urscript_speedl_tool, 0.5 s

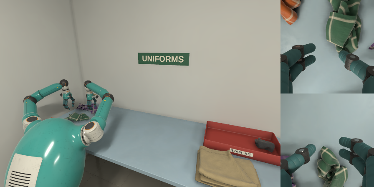R -469 582 1360, 4 100 7, -31 8 -95, 40, tips 0 -29 146, 12 28 146, -12 28 146. L -678 563 1347, 4 100 8, 38 -9 92, 40, tips 0 29 146, 12 -28 147, -12 -28 147. Base. Camera 735, -1 32 95, 100 3 0

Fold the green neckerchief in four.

speedl(in_tool([0.000, 0.000, 0.000, 0.00, 0.00, 0.00]), a=5) # right
rq_move(174) # right
set_thumb([0.000, 0.000, 0.000]) # right
set_index([0.000, 0.000, 0.000]) # right
set_middle([0.000, 0.000, 0.000]) # right
speedl(in_tool([0.000, 0.000, 0.000, 0.00, 0.00, 0.00]), a=5) # left
rq_move(174) # left
set_thumb([0.000, 0.000, 0.000]) # left
set_index([0.000, 0.000, 0.000]) # left
set_middle([0.000, 0.000, 0.000]) # left
set_base([0.006, 0.035, 0.011])
